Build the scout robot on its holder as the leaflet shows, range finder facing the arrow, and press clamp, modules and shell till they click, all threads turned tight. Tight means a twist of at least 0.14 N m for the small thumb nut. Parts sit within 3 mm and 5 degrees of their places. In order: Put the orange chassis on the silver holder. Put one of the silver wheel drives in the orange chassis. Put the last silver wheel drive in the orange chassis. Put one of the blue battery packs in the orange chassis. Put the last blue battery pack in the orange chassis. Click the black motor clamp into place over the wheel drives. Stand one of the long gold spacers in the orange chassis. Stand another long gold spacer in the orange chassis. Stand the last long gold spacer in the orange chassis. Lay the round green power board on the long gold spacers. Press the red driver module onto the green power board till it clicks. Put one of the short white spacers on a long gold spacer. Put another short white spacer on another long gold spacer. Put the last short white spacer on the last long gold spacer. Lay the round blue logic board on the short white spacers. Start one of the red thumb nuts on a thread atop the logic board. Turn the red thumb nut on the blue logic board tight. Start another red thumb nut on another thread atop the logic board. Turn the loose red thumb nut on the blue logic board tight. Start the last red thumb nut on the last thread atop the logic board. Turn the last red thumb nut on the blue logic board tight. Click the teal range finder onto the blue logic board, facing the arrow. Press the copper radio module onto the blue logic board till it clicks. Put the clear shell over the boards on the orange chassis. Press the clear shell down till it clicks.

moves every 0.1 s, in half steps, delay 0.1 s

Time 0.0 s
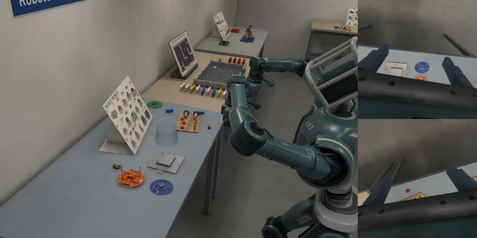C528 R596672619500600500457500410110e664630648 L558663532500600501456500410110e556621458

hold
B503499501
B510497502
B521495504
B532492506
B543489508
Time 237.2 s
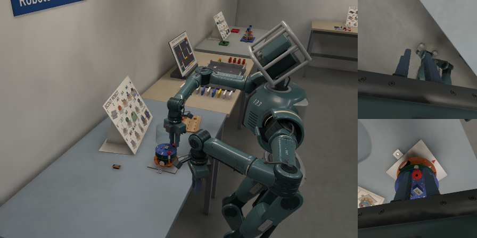C528 R503715590501600498572498431025e537649657 L523698489500600500477500597027e585649445

hold
hold
R500500500500508500475
R500500500500522500500
R500500500500556500500
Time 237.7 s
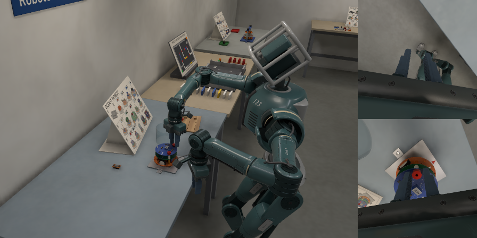C528 R503715590501600498570498429025e537649657 L523698489500600500477500597027e585649445

R499500502501590498500e499490497
R499500502501608498500
R498500499501610498500
R500502500501610498500
R500502500501610498500
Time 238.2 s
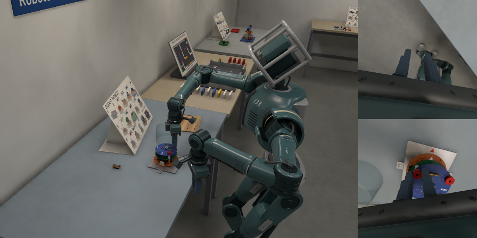C528 R503715590501600498494498400018e537647657 L523698489500600500477500597027e585648445

R499502502501610498500e499490494
R499502502501612498500
R499502502501612498500
R499502502501610496500
R499502502501610496500e501488496
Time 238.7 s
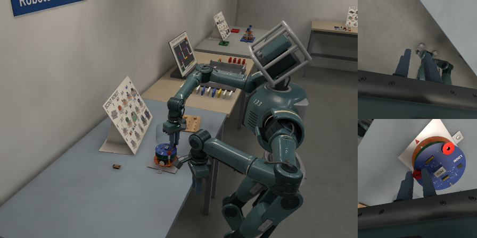C528 R503715590501600498413500451018e537645656 L523698489500600500477500597027e585649445

R499502502501612498500
R499502502501612498500
R499502502501612498500
R499502502502612497500
R502502501502612497500
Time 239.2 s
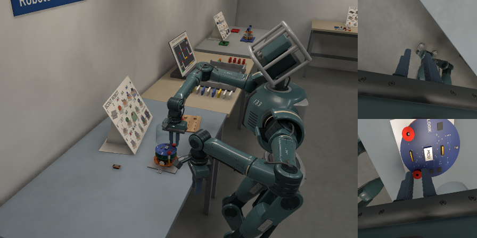C528 R503715590501600497412502548018e537642656 L523698489500600500477500597027e585649445

R502502501501610498500
R500502500501610498500e502484497
R500502500499612497500
R500502500499610497500
R500502500499610497500
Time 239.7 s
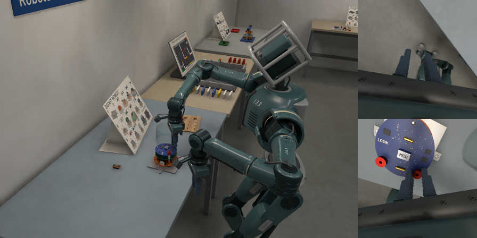C528 R503715590501600497494503600018e538639655 L523698489500600500477500597027e585649445

R500502500502610497500e503480492
R500502500502612497500
R502502501501610498500
R500502500501610498500
R500502500502612497500
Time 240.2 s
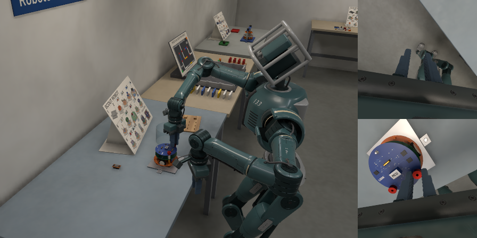C528 R503715590500600497580501560018e538634653 L523698489500600500477500597027e585648445

R501500498501612496500
R501500498499604497500e503478485
R500500500501566498500
hold
hold
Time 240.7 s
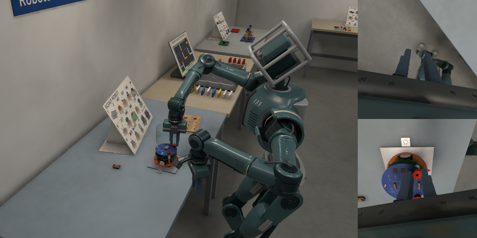C528 R503715590500600498599499484018e539630650 L523698489500600500477500597027e585648445

hold
R500500500500456500510
R500500500500410500507
R500500500500390500500
R500500500499390502500
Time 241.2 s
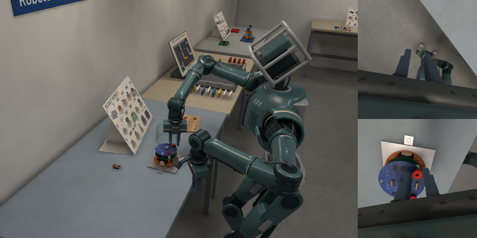C528 R503715590501600498597500525025e538633651 L523698489500600500477500597027e585648445

R500500500501388503500
R500502500501388503500
R501500498502388501500
R500500500500388500500
R500500500499388502500
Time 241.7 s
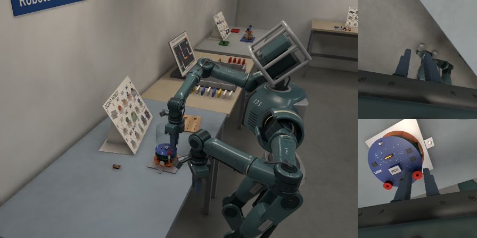C528 R503715590501600499530501595025e538638653 L523698489500600500477500597027e585648445

R500502500499388502500
R500502500501388503500e499508502
R498500499501388503500
R500500500499388502500
R502500501500388500500
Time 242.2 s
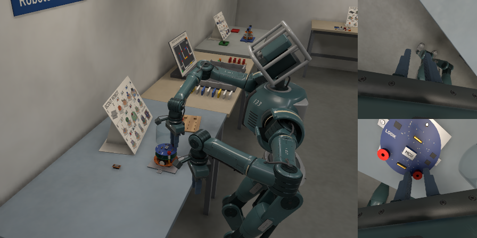C528 R503715590500600499435501576025e537641655 L523698489500600500477500597027e585649445

R500500500499388502500
R498500499499388502500
R500500500501388503500
R500500500501390503500e501504503
R500500500502388501500
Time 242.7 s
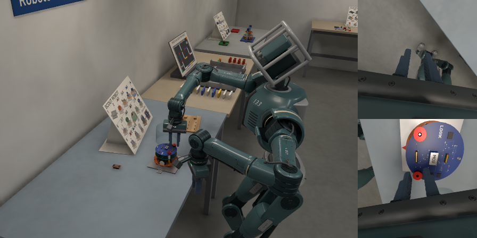C528 R503715590500600498401499485025e537644656 L523698489500600500477500597027e585649445

R500500500500388500500
R500500500499388502500
R500500500499388502500
R500500500501388503500
R500500500501388503500
